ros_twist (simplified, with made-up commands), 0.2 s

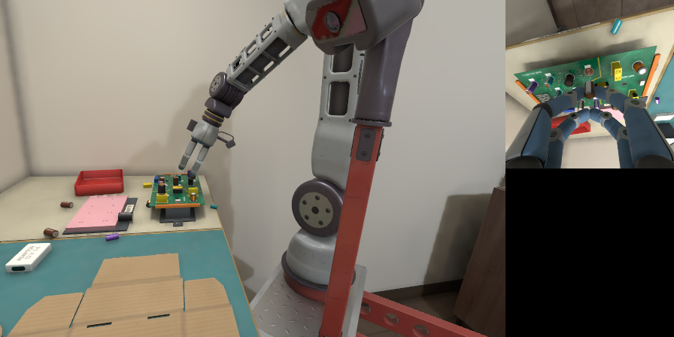R 731 -10 905, 34 23 -91, -54 84 1, 10, tips 18 -13 146, 18 13 146, -18 5 144, -18 -5 144. Base. Camera 224 591 1129, 43 -87 -26, -88 -46 8

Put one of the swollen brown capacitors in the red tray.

twist: {linear: {x: 0.031, y: 0.008, z: 0.048}, angular: {x: 0.00, y: 0.00, z: 0.00}}
gripper: {position: 0.000}
thumb: {thumb_x: 0.000, thumb_y: 0.000, thumb_z: 0.000}
index: {index_x: 0.000, index_y: 0.000, index_z: 0.000}
middle: {middle_x: 0.000, middle_y: 0.000, middle_z: 0.000}
ring: {ring_x: 0.000, ring_y: 0.000, ring_z: 0.000}
cmd_vel: {linear: {x: 0.000, y: 0.000}, angular: {z: 0.00}}
